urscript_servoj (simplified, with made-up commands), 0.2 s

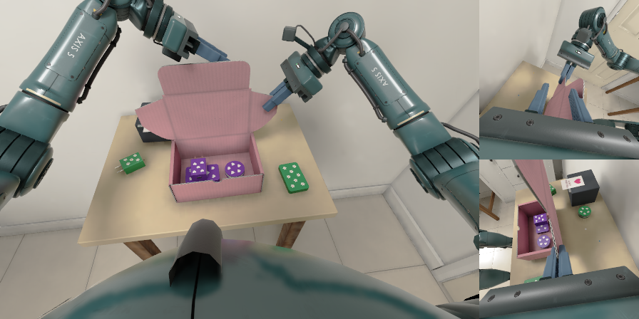R joints 55 32 -33 80 -91 93 -56, 541 -142 171, 2 68 -73, 100 -1 2, 2. L joints 71 12 -42 68 -87 81 -34, 567 -39 275, 0 -82 -57, -98 -11 16, 40. Torso joints 373. Base. Head -8 50. Camera 106 -10 496, 64 -9 -77, -14 -99 0
right: servoj([0.9545, 0.5556, -0.5794, 1.4036, -1.5886, 1.6170, -0.9789])
right: rq_move(250)
left: servoj([1.2356, 0.2137, -0.7411, 1.1831, -1.5144, 1.4097, -0.5914])
left: rq_move(163)
set_torso([0.373])
set_base([0.000, 0.000, 0.0000])
set_head([-0.1396, 0.8715])

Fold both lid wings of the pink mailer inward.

right: servoj([0.9556, 0.5553, -0.5794, 1.4013, -1.5886, 1.6180, -0.9733])
right: rq_move(254)
left: servoj([1.1990, 0.2440, -0.7445, 1.2878, -1.5188, 1.3995, -0.6025])
left: rq_move(162)
set_base([0.000, 0.000, -0.0002])
